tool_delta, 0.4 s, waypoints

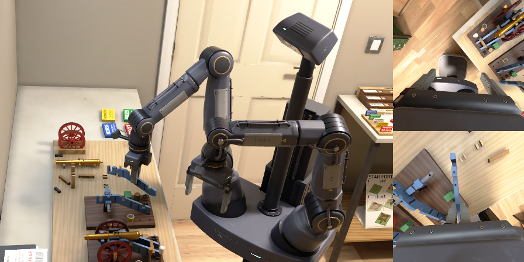R -54 1108 1520, -1 100 0, 32 0 95, 7. L 163 957 1254, 0 100 0, -84 0 55, 110. Base. Camera 1208, 7 50 86, 99 -14 0

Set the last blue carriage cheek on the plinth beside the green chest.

R501457495501506466493 L500500500500500500500 B500500500
